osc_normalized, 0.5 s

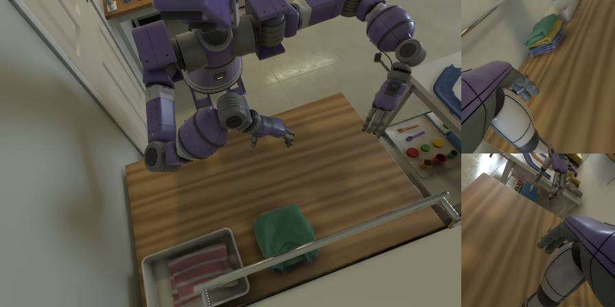R 417 56 189, 0 0 -100, 17 99 0, 89, tips 15 -5 124, 21 99 125, 4 98 125, -13 99 122. L 427 425 122, 11 -13 -98, -64 75 -17, 89, tips 15 5 125, 21 -99 125, 3 -99 126, -13 -100 122. Base. Camera 811 -122 872, -50 6 -86, 31 94 -11

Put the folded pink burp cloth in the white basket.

[-0.043, 0.069, -0.010, 0.000, 0.000, 0.000, -0.87, 0.000, 0.000, 0.000, 0.000, 0.000, 0.000, 0.000, 0.000, 0.000, 0.000, 0.000, 0.000, 0.000, 0.000, 0.000, 0.000, 0.000, 0.000, -0.87, 0.000, 0.000, 0.000, 0.000, 0.000, 0.000, 0.000, 0.000, 0.000, 0.000, 0.000, 0.000, 0.000, 0.000, 0.000]
